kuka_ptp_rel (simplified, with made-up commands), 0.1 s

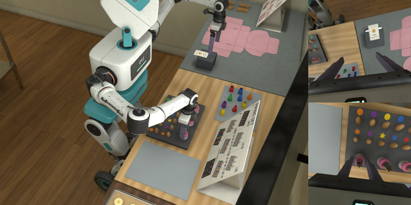R joints 98 28 -103 101 -85 79 -112, 443 -97 53, 0 0 -100, -6 100 0, 49. L joints -11 116 20 97 116 -94 15, 390 459 233, 0 0 -100, 0 100 0, 128. Torso joints 295. Base. Camera 698 -1017 1223, -30 64 -71, 90 44 2

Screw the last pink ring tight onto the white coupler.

R: PTP_REL {A1 -0.41, A2 0.23, A3 0.53, A4 0.18, A5 -0.40, A6 0.28, A7 -11.69}
